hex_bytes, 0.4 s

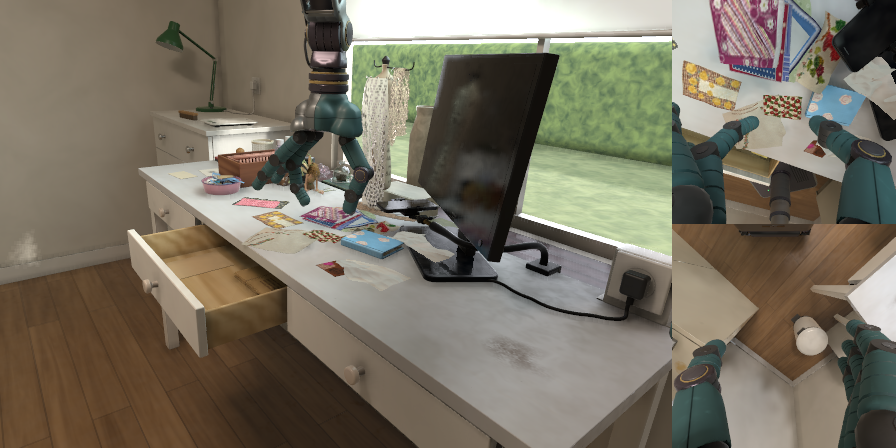R 272 161 157, 0 100 0, 15 0 99, 202, tips 0 -119 232, 37 116 235, 0 116 235, -37 116 235. L -14 299 1010, 0 100 0, 88 0 -47, 88, tips 0 59 232, 37 -164 206, 0 -57 234, -37 -164 206. Camera 1145, 1 34 94, 100 -3 0

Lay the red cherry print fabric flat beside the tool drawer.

8007FF8008008008000008008008008008008008008008008008008008088137E780A8038828FB800800800800800800800800800800800800
